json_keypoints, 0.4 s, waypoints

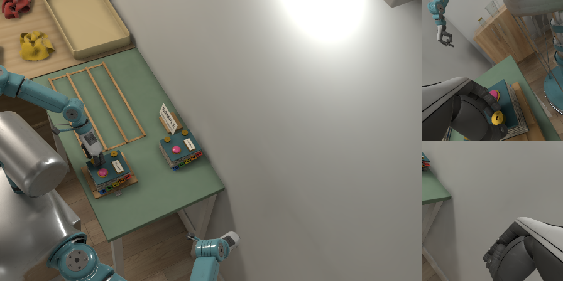R 469 -414 174, 1 0 -100, 100 -9 1, 0, tips 21 44 80, 18 48 125, 6 43 74. L 388 187 91, 0 1 -100, -4 100 1, 24, tips 16 -26 124, 24 -65 125, 6 -66 125. Base. Camera -103 -664 1665, 47 33 -82, 70 -70 12
{"right": {"points": [468.3, -414.1, 293.7, 459.2, -413.2, 173.7, 479.1, -415.0, 173.8], "thumb": [20.9, 43.9, 80.4], "index": [17.6, 47.6, 124.5], "middle": [6.1, 43.4, 74.3]}, "left": {"points": [387.7, 185.7, 210.6, 387.2, 209.3, 90.9, 388.9, 165.0, 90.4], "thumb": [16.3, -26.3, 124.2], "index": [23.8, -65.4, 125.2], "middle": [6.4, -66.0, 124.9]}, "base": [0.0, 0.0, 0.000]}

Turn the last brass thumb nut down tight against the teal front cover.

{"right": {"points": [468.6, -414.0, 293.4, 459.4, -413.2, 173.3, 479.3, -415.0, 173.4], "thumb": [21.0, 43.7, 80.1], "index": [17.1, 47.0, 124.0], "middle": [6.1, 43.3, 74.9]}, "left": {"points": [386.9, 185.1, 210.0, 373.1, 203.3, 90.1, 399.5, 167.7, 89.9], "thumb": [16.5, -26.2, 124.1], "index": [23.7, -64.7, 125.0], "middle": [6.4, -66.1, 124.8]}, "base": [0.0, 0.1, 0.000]}
